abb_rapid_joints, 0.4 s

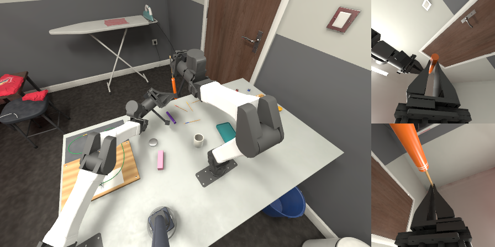R joints -4 -21 129 -23 87 10, 483 -313 310, 100 -2 8, 1 99 17, 3. L joints 46 74 50 -68 52 54, 431 -284 181, 0 -89 45, 86 -23 -46, 14. Camera -94 -40 642, 55 -33 -76, -52 -86 0
T_ROB_R: MoveAbsJ [-3.8,-21.1,129.0,-22.5,87.3,9.8], vmax, fine, tool0;
T_ROB_R: g_MoveTo 2.7;
T_ROB_L: MoveAbsJ [46.4,73.5,49.6,-67.8,51.8,54.1], vmax, fine, tool0;
T_ROB_L: g_MoveTo 13.9;

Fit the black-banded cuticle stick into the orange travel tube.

T_ROB_R: MoveAbsJ [-3.8,-21.8,132.4,-24.9,87.0,9.3], vmax, fine, tool0;
T_ROB_R: g_MoveTo 0.0;
T_ROB_L: g_MoveTo 9.8;
